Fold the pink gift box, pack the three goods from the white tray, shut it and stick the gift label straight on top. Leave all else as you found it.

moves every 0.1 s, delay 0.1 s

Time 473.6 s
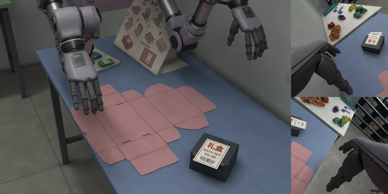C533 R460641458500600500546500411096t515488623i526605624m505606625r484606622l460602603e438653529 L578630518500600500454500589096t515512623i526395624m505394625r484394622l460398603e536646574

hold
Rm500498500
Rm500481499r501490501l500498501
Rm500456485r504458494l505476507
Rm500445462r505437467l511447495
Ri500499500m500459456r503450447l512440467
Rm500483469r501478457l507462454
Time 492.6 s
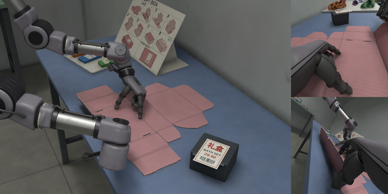C533 R473692470499587550497450587035t515512613i524580614m505544575r489540566l473538559e407627437 L483702528474587458412497547069t515512622i525400626m505456575r489460566l473462560e399633555

hold
L492512499
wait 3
Li499509502
hold
hold
Li499508502
Lt495495501
Li499507501
Lt496496501
Lt496495501i500505501
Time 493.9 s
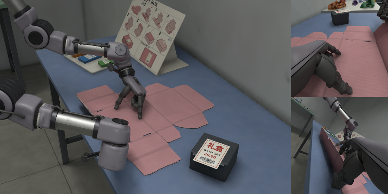C533 R473692470499587550497450587035t515512613i524580614m505544575r489540566l473538559e407627437 L483702528474587458412497547069t515512622i525400626m505456575r489460566l473462560e399633555

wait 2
Li499506501
hold
R508497503499502500500 Li499507501
R520493507499506500500
R527492512499509500500 Lt496496500i499508502
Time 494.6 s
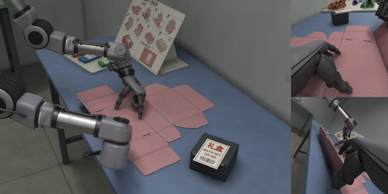C533 R476691471500587550500450587035t515512613i524580614m505544575r489540566l473538559e408627438 L483702528474587458412496547069t515511623i525399625m505456575r489460566l473462560e399633555

R525494514498511501500 Li499509502
R523496518498511500500 Li499510502
R519498521498509500500
R512498525t499500499
R504497530500500499500t499501499
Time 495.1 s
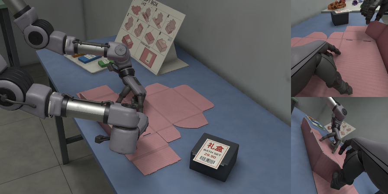C533 R489688481507588546515453587035t516512613i524580614m505544575r489540566l473538559e412624444 L483702528474587458412497547069t515512622i525399626m505456575r489460566l473462560e399633555

R494496529500496499500 Li499510502
R486496526501494500500
R479496521502490500500
R473497516502486500500
R471498510502485500500
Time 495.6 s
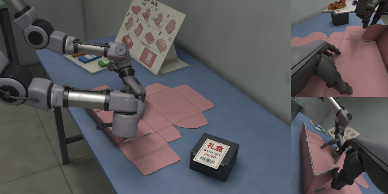C533 R484686494503587548504452587035t515512612i524580614m505544575r489540566l473538559e410626452 L483702528474587458412497547069t515512622i525399626m505456575r489460566l473462560e399633555

R470500507502486501500
R470503502501488501500
R472505499500491501500
R474507497500494501500 Lt497496501
R477508497500495500500t501500501
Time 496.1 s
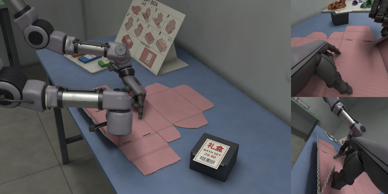C533 R469686497492587549486450585034t515513612i524580614m505544575r489540566l473538559e404630454 L483702528474587458412497547069t515512622i525399626m505456575r489460566l473462560e399633555

R484506497500496500500
Lt497495501
hold
Rt501500500
hold
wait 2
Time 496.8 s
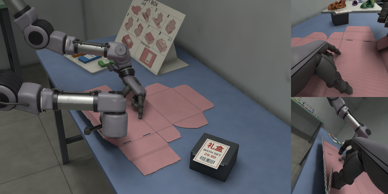C533 R464688496490587549482450585034t515513613i524580614m505544575r489540566l473538559e401632455 L483702528474587458412497547069t515512623i525400626m505456575r489460566l473462560e399633555

Rt501499500
hold
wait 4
R512491495500504501500t501498501i500501501 L495505499t497493502i499509502
R526482490500508501500t500494506i500504506 L498497499t499489502i499507501
R532479482499508500500t500489511i500508510 L498484500501501501500t500487501i499509500
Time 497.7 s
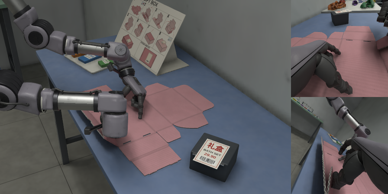C533 R466687495491587549484450585035t516512613i524581614m505544575r489540566l473538559e402632454 L483702528474587458412496547068t515511623i525400626m505456575r489460566l473462560e399633555

R530480480498507499500i501509510 L494473502500502498500t501488498i499507499
R532479486496503500500t500491505i501509505 L480475507500504493500t501489492i499507494
R532478495493499501500t500492502i501509502 L465484512500506488500i500509490
R523476503492501504500t500492501i501510500 L456490516499508485500t501496493i500504493
R509478507492507508500t500492499i501509499 L454492517499509484500t500497494i500503493
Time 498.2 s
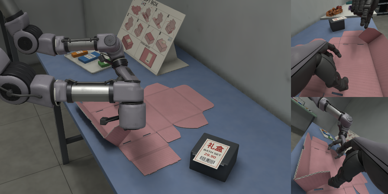C533 R484675488494590544491455589057t515497624i525595626m505544575r489540566l473538559e415622450 L475691531480590460415504552040t515491618i524416621m505456575r489460566l473462560e386640556

R498485509493511511500t500494499i501506499 L450493517499510484500t500495499i500504500m500500499
R495492509494512512500 L451493516498510484500t500487498i499513497m500500497r500500497l500500498
R495500509494512512500t500498499 L454493516498509484500t500499500i500501500m500501500r500499500l500500499
R496505509493513512500 L453493517498509483500t500496498i500504498m500500499r500500499l500500499
R494509509494513512500 L452493517499510483500t501494498i500506498m500500497r500500497l500500497
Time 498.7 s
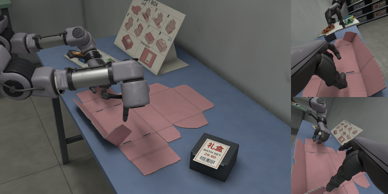C533 R484668491483592534515468594071t515488623i526604625m505544575r489540566l473538559e412624456 L451687539502592461430529565025t515481614i523426615m505456573r489460564l473462558e355645568

R494509509494512511500 L452493517499510483500t501493499i500506498m500500497r500500497
R495508508494512511500 L454493516498509483500t500507500i501493500m500500502r500500502l500500502
R496509509494513512500 L457494516498508485500i501490500
R495515508493513512500 L473496510499505491500
R495521508493512511500 L491499503499502497500
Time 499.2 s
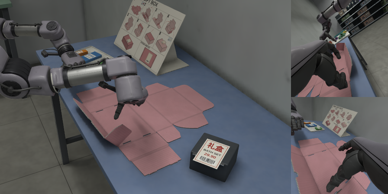C533 R481672496470591529543486589071t515488623i526604625m505544575r489540566l473538559e408627462 L427683548524588458454548574030t516484613i524422614m505457573r489460565l473463559e328635592

R496529507494512511500 Li500499500
R496534507494511511500
R496524505496507507500
hold
hold
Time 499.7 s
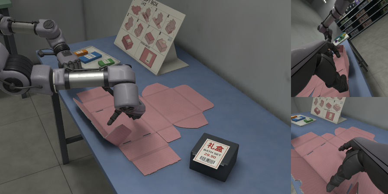C533 R478686500458587527561505579071t515488623i526604625m505544575r489540566l473538559e407627466 L425683549525587457456550575035t516488613i524420614m505456574r489460566l473462559e326633595

R501500500
hold
R500500500
hold
B502494507
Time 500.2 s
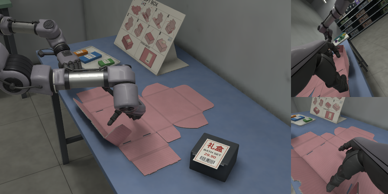C533 R478686500458587527561505579071t515488623i526604625m505544575r489540566l473538559e407627466 L425683548525587457456550575035t516488613i524420614m505456574r489460566l473462559e326633595

B506484520
B511473535
B516463548
B519455558
B522449566
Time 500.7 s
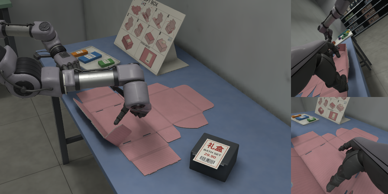C533 R483686503455587521551505586071t515488623i526604625m505544575r489540566l473538559e415627462 L425683545530587460448550569035t516488613i524420614m505456574r489460566l473462559e323633583

B524445570
L501500500 B525444572
B525444573
B523447569
B521451564
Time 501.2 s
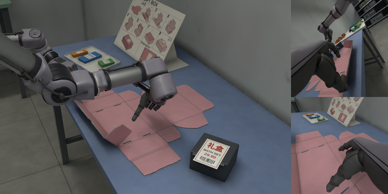C533 R495686510451587509527505596071t515488623i526604625m505544575r489540566l473538559e439627453 L427682535540587469431550553035t516488613i524420614m505456574r489460566l473462559e318633545

B518458555
B514468541
B509478528
B504489515
hold
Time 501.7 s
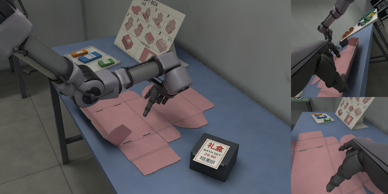C533 R501686516451587501510505599071t515488623i526604625m505544575r489540566l473538559e457627451 L430682530544587476424550541035t516488613i524420614m505456574r489460566l473462559e321633519

hold
hold
hold
hold
hold
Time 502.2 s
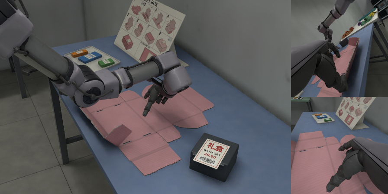C533 R500686517451587501510505599071t515488623i526604625m505544575r489540566l473538559e457627451 L429683530544587476423550541035t516488613i524420614m505456574r489460566l473462559e321633518

R500503500 L500502500
R501518498 L500511497
R503533497 L500520495
R503535497 L505521496
R502528498 L510517499500501500500
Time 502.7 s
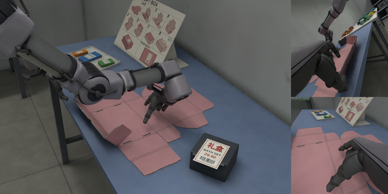C533 R501696516450587500510505599071t515488623i526604625m505544575r489540566l473538559e461625451 L429688529544587476423550541035t516488613i524420614m505456574r489460566l473462559e323634516

R499520498500501499500 L514514501
R496514498 L514512501
R496508497 L508507500
L502502500
R496506498t499500500
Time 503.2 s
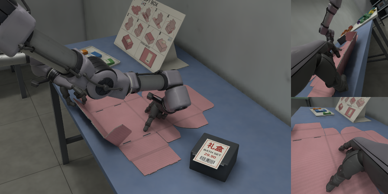C533 R501702515451587502511503599072t516488623i526605625m505544575r489540566l473538559e466621452 L436694529544586476424550541035t516488613i524420614m505456574r489460566l473462560e332639513

hold
hold
Rt498500500
L498500500
Rt498501500 L497500501
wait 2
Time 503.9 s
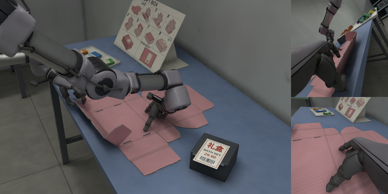C533 R501702515451587502511503599072t516487623i526605625m505544575r489540566l473538559e466621452 L435694529544587476424550541035t516488613i524420614m505456574r489460566l473462560e332639513

Rt498500499
Rt497498499
Rt497497498 L504496503
L513489509500501500500
L521484512
L525485512500502500500
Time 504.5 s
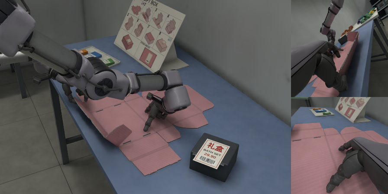C533 R501702515451587503511503599072t515487622i526604625m505544575r489540566l473538559e465621452 L439691532544587476424550542035t516488613i524420614m505456574r489460566l473462560e334639515

L526488508500503500500
Ri500501499 L528489503500504500500
L528491494500503500500
Ri500502499 L524492486t499498499
Rt497499499 L519493479
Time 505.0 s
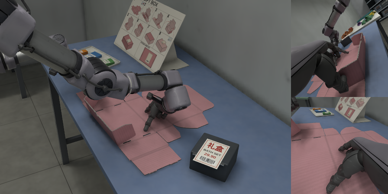C533 R501702516451587503511503599073t515486621i526603625m505544575r489540566l473538559e465621452 L454685533543586473426550546036t516489613i524420614m505456574r489460566l473462560e349643516

Ri500503499 L513494474
Ri500503499 L507497470t500498499
L501501469500501500500
Ri500503499 L497505472500503500500
L497508477500506500500
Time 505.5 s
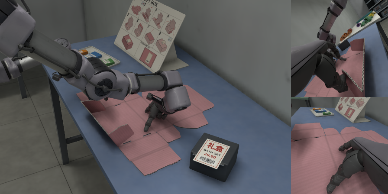C533 R501702515451587503511503599073t514486621i526605625m505544575r489540566l473538559e465621452 L459684518542586473427550546034t515487612i524420614m505456574r489460566l473462560e357645500

L495510480500507500500t501500501
L492509483500506500500
Rt498498499 L491507487500504501500t501501501
hold
L498501499500501500500
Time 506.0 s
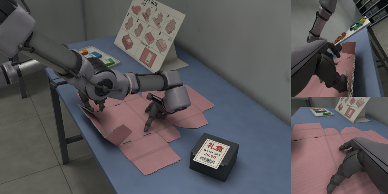C533 R501702515451587503511503599074t514486621i526606624m505544575r489540566l473538559e465621452 L456688509539587469432550554034t515487612i524420614m505456574r489460566l473462560e359644493

Rt499498499i500501499
L499500500
Rt500508503i500497501 L501495508499498500500
Rt500512504i499492502 L503486522499494500500
Rt500515503i499488502 L501480533500492500500
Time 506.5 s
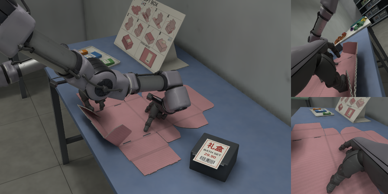C533 R501702515451587503511503599073t515487621i526607624m505544575r489540566l473538559e465621452 L456686511540586469431550552034t515487612i524420614m505456574r489460566l473462560e358644494

Rt500515503i499485502 L496479537501492501500
R497501499i498482500 L497480538502496503500
R499492499i498481497 L504481539504502505500
R501483499499499500500t500496500i499483493 L506489539506507507500
R501475498502498498500 L498500541507511509500
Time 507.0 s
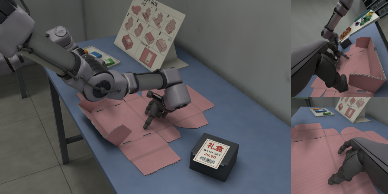C533 R501700515451587501511505599048t515502626i524587622m505544575r489540566l473538559e464622452 L457676532536590475426544551034t516487613i524420614m505456574r489460566l473462560e356645511

R498477492505495496500i500496493 L489509541508513509500
R495486485508492493500t500513501i499493501m500500498r500501499l500500499 L483516539508513509500
R496492481510490491500t500501500i500500499m500500499r500501500l500500501 L482521538507511508500
R497494480511489491500t500501499i500500498 L482526538507510507500
R497494481511489491500t499500499m500500501l500500501 L483529537508509507500
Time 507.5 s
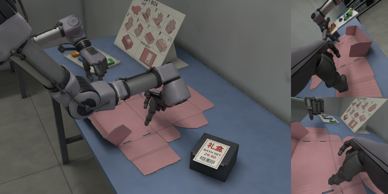C533 R501691509461592508498491600048t515499625i524579616m505544573r489540566l473538559e455631444 L449683554517597482434524571034t516487613i524420614m505456574r489460566l473462560e363641533

R497494480512489491500t500507499 L483531537508509506500
R497494480512489491500t500509495r500499500 L486524528506507505500
R497494482511490491500t500510490 L493511512
R498495480511490491500t500505493
R499497478509490492500t500504493
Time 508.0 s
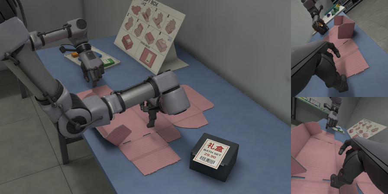C533 R500687500475594522475472593038t515509618i524580614m505544574r489540566l473538560e450637433 L442695568507599490441513580034t516487613i524420614m505456574r489460566l473462560e369637541

R501499475507492492500t500507501i499494499m500500499r500500499l500500499
R504501471504493492500t501515500i499487497m500500497r500500497l500500497
R506504466500495494500t500500499i500501500m500499500r500501500l500500499
R509507462497496495500t500496496i501507501m500500501r500500501l500500501
R511509460495498495500
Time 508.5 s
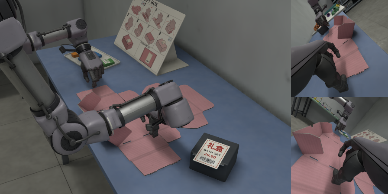C533 R502688484485595527459470586027t516517615i523575613m505543573r489540565l473538558e450640419 L442695568507599490441512580034t516487613i524420614m505456574r489460566l473462560e368637541

R513511456493499495500
R514512454491500496500
R514512454491500496500
R511510464493500496500
R505505483496500498500
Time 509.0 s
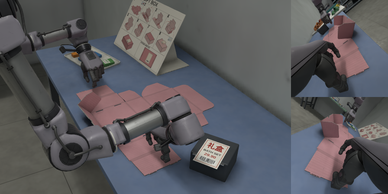C533 R510694460494599513456485588035t515513612i524581614m505544574r489540566l473538560e453639404 L442695568507599490441512580034t516487613i524420614m505456574r489460566l473462560e368637541

hold
hold
hold
hold
hold
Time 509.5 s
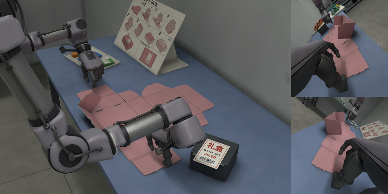C533 R510695457495599511456488589035t515513612i524581614m505544574r489540566l473538560e454639402 L442695568507599490441512580034t516487613i524420614m505456574r489460566l473462560e368637541

R501499502 L501501500
L502501500
hold
hold
R500500500
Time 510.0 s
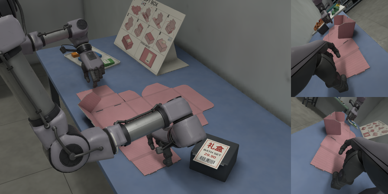C533 R511694458495599511456488589035t515513612i524581614m505544574r489540566l473538560e454639403 L442695568507599490441512580034t516487613i524420614m505456574r489460566l473462560e369637540

hold
R501509500 L499509499
R500521500500499500500 L499521498
R499523500 L499523497500499500500
R500518501 L500518498
R499510503 L502510497
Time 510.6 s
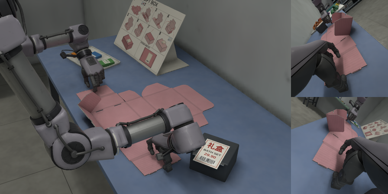C533 R511701458494599511455488588035t515513612i524581614m505544574r489540566l473538560e455639405 L442701567507599490440512579034t516487613i524420614m505456574r489460566l473462560e371638539

R497504506 L504504495
R495502507 L505503492t499501501
R494502506 L504503491t498500501
R495502504 L502503493
Lt498499501
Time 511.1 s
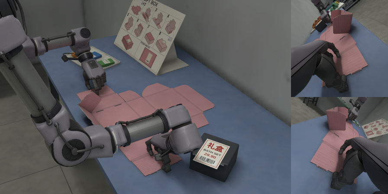C533 R510703460495599510455489588035t516512612i524581614m505544574r489540566l473538560e454639408 L444703565507599491440511579035t516488612i524420614m505456574r489460566l473462560e373638537

Rt500501501
Lt498498501
Rt500502501
R497499501502500502500 L501500496497500498500
R497494501504500502500 L500495496496501497500t498497501
R498489501505500503500t501503500 L501490496495501496500
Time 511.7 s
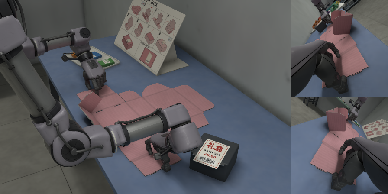C533 R509702461494599511455487588037t515510613i524581614m505544574r489540566l473538560e453639408 L444703565507599490440513579037t515490613i524420614m505456574r489460566l473462560e372639537

R499486501506500503500t501504499 L501487497495500496500t500496500
R498484504507500503500t501505499 L503484497494500496500t501495499
R496482505507500504500t500506498 L503482495493500495500t501494499
R495481507509500505500 L504480493492500494500t502493498
R494481509510500505500 L505480490491500493500t502492498
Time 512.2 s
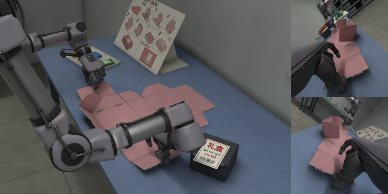C533 R509694462489597521456476586038t515510614i524581614m505544574r489540566l473538560e455638403 L444695563515597481442524578038t514491614i524420614m505456574r489460566l473462560e369637540

R492482512511500506500t500507497 L507481488489500493500t502492497
R491483514513500507500 L508483485488500492500t502491497
R492491511510500505500t500507498 L506491487491500494500
R494498506 L503499491t501494499
Rt499502501 Lt501497501
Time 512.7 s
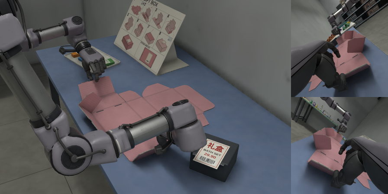C533 R506685466482591536458459581031t516516610i524581614m505544574r489540566l473538560e456637398 L447686559524592468445540573031t515484610i524420614m505456574r489460566l473462560e365636543

Rt499501502 Lt501498502
R498503500t499501502 Lt501499502
R502508495497500499500t499500503 L497508502502500502500t501499502
R507515488492500496500 L492515510507500505500t501499503
R508520486490500495500t499500503 L491521512509500506500t501499503
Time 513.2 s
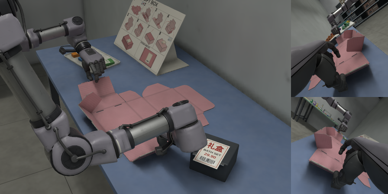C533 R507687464483593533458463583034t515513611i524581614m505544574r489540566l473538560e456637398 L446687561522593471444537574033t515486611i524420614m505456574r489460566l473462560e365636544

R507524487491500495500t499501502 L492524512508500506500t501499503
R506527490493500496500t500499500 L494527510506500505500t500502500
R504530494495500498500t501498499 L497530507505500503500t499503499
R500521501499500500500 L501521499501500500500
R495507508504500501500 L505506492497500497500
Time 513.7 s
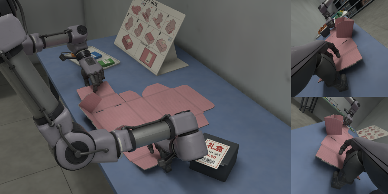C533 R510701459489597521456476586034t515513613i524581614m505544574r489540566l473538560e457637403 L443702566514597481442523578034t516487613i524420614m505456574r489460566l473462560e370637542

R492497513506500502500 L507497487495500496500
R491492513506500503500 L507492485494500496500
R492480513506500504500 L508480486494500496500
R493468513507500504500 L509468488494500496500
R492462515507500503500 L510463486494500495500
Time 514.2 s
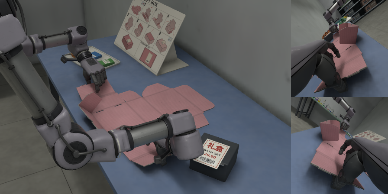C533 R506696466484594531457465583035t516512612i524581614m505544574r489540566l473538560e456638404 L447696559521594472444535575035t515488612i524420614m505456574r489460566l473462560e370637541

R489463517507500503500 L511463483493500495500
R487466520507500504500 L512465480493500496500
R487468523506500504500 L513469478494500496500
R485471526506500503500t500501500 L516471474495500496500
R482475529505500503500 L518474472496500497500
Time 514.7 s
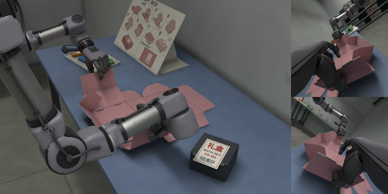C533 R499676477479588542460453579036t516512612i524581614m505544574r489540566l473538560e452639402 L454677548528588462447547571035t515488612i524420614m505456574r489460566l473462560e366638539

R481480530504500502500 L519479469496500497500
R482482531504500502500t499501500 L519483469496500497500t500499500
R487489522 L513490478
R495496509 L505497491
Rt500501500 Lt500499500
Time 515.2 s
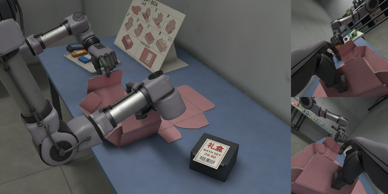C533 R491667491476585547461447576035t515512613i524581614m505544574r489540566l473538560e445642411 L463668535532585458449553568035t515488612i524420614m505456574r489460566l473462560e371641529

L500500500
R501501499 L500501502
R507505489498500499500 L494506513502500502500
R515510477496501498500 L486512527505500504500
R520515470495501497500 L482518534506500504500
R519518469494500497500t501501500 L481521534506500504500
